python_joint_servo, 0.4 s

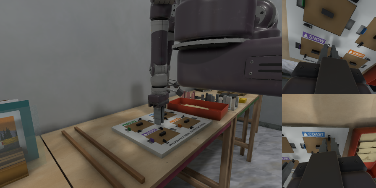R joints -1 60 11 95 0 14 -11, 458 -185 51, 0 0 -100, 20 -98 0, 15. L joints -35 46 34 95 2 6 44, 335 -2 50, -1 0 -100, 19 -98 0, 15. Torso joints 761. Base. Camera -60 475 300, 71 -67 -20, -69 -72 -3
right.servo_j([-0.012, 1.055, 0.194, 1.656, 0.000, 0.238, -0.187])
right.gripper.move(0.015)
left.servo_j([-0.605, 0.794, 0.594, 1.663, 0.031, 0.097, 0.763])
left.gripper.move(0.015)
torso.move(0.761)
base.move(0.000, 0.000, 0.000)

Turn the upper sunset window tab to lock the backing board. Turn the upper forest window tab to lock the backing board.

right.servo_j([-0.009, 0.914, 0.349, 1.919, -0.022, -0.039, -0.487])
left.servo_j([-0.516, 0.906, 0.478, 1.483, -0.007, 0.284, 1.030])
